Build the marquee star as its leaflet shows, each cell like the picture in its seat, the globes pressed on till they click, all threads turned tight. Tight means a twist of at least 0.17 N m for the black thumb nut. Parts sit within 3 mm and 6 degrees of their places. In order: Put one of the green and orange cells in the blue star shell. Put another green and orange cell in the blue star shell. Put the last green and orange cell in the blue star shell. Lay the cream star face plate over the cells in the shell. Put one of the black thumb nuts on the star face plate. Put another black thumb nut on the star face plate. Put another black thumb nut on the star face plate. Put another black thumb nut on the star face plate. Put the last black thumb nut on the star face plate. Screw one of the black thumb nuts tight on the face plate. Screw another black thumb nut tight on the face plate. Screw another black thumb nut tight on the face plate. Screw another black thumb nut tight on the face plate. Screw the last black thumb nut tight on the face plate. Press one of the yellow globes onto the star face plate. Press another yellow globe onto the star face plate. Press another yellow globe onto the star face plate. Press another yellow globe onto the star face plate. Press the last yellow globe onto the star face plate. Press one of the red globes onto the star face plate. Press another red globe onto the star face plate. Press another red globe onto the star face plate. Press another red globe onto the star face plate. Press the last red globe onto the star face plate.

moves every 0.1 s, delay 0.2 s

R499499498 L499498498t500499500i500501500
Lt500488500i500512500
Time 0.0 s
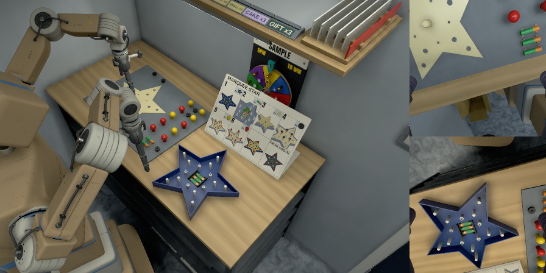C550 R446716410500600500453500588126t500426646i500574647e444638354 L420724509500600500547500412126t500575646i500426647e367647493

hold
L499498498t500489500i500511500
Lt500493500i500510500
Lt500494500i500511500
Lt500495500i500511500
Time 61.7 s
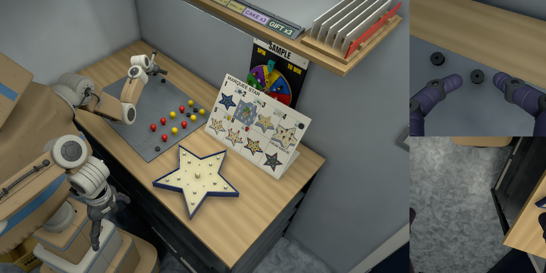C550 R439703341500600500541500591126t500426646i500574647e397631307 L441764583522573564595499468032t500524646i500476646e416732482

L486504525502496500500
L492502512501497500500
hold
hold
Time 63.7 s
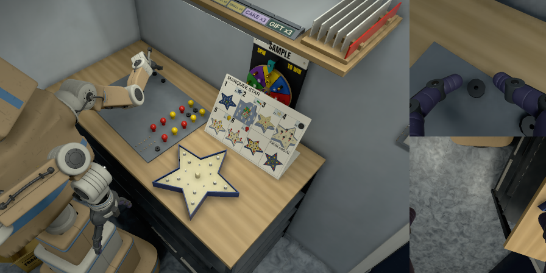C550 R439710341500600500541500591126t500426646i500574647e397637307 L433777598509572569599500488032t500524646i500476646e424728491

L498517499
L499510499t500496500i500505500
L499504499
hold
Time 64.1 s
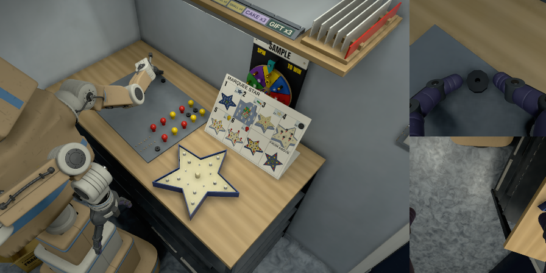C550 R439710341500600500541500591126t500426646i500574647e397637307 L433783598506572569600500491030t500524646i500477646e424727492

Lt500496500i500505500
Li500505500
Lt500496500
Lt500499500i500503499
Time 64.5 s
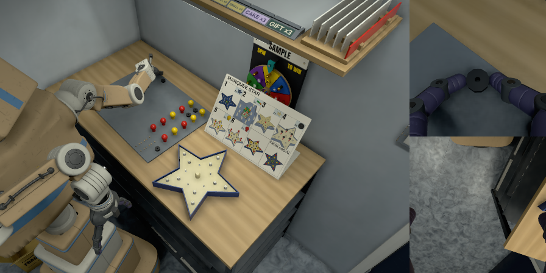C550 R439710341500600500541500591126t500426646i500574647e397637307 L433784598506572569600500491021t500519646i500482647e424727492

Lt500494498i500510496e496502501
Lt500490496i500517493e487507500
L498499499t500488495i500519492e479510500
Lt500487495i500518493e474510501
R498499499 L498499499e473507503
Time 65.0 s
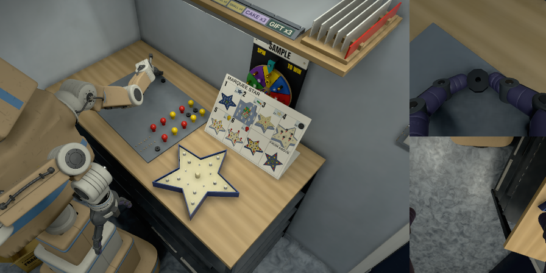C550 R439710341500600500541500591126t500426646i500574647e397637307 L434784598506572569600500491018t500518646i500483646e419730491

Le472504505
Le472500507
Le473497509
Le475493511
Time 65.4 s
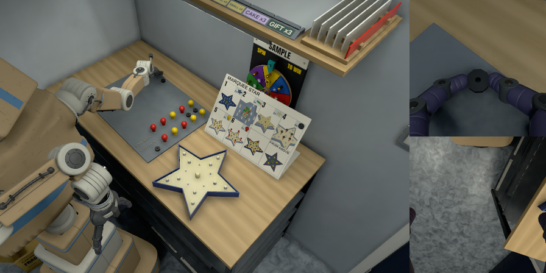C550 R439710341500600500541500591126t500426646i500574647e397637307 L433784598506572569600500492018t500518645i500484646e408732493

Le477490512
Le480486513
L498493499e485488511
L499484499e490493506
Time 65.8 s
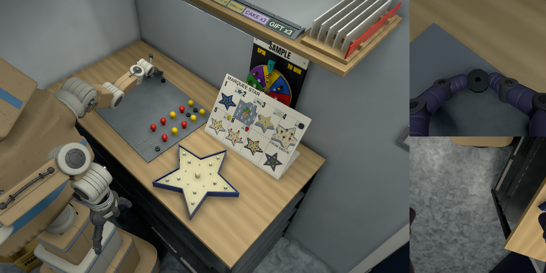C550 R439710341500600500541500591126t500426646i500574647e397637307 L433784598506572569600500491018t500518645i500484646e398729498

L503476495500502499500t500490497i500514495e492500500
L506472489500504500500t500495498i500508498
L514474476500507500500
L524479462500512499500t500493498i500510497
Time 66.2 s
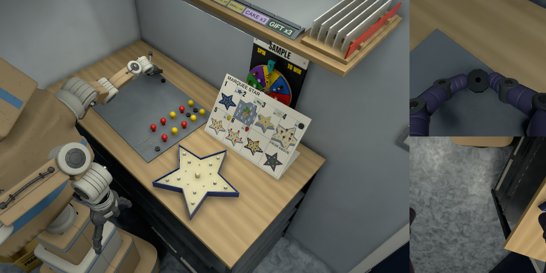C550 R439710341500600500541500591126t500426646i500574647e397637307 L434778596507572569599500490018t500518646i500483646e393729498

L530486452500516499500t500492497i500512495e492521477
L533490446500519500500t500490497i500514495e494521475
L534494443500522500500t500489496i500516494e499521473
L533497442500524500500t500488495i500518493e504521472
